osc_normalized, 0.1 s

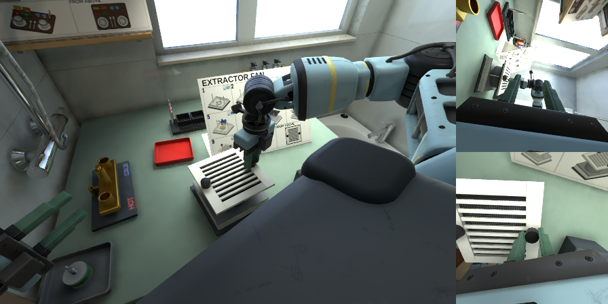R 375 -368 125, 0 0 -100, 12 -99 0, 26. L 423 41 230, 40 -92 1, 0 1 100, 45. Base. Head -39 43. Camera 92 -52 557, 57 -46 -69, -63 -78 0

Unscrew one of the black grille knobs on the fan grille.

[0.000, 0.000, 0.000, 0.000, 0.000, 0.000, 0.28, 0.000, 0.000, 0.000, 0.000, 0.000, 0.000, 0.19, 0.000, 0.000, 0.000, 0.000, 0.000]
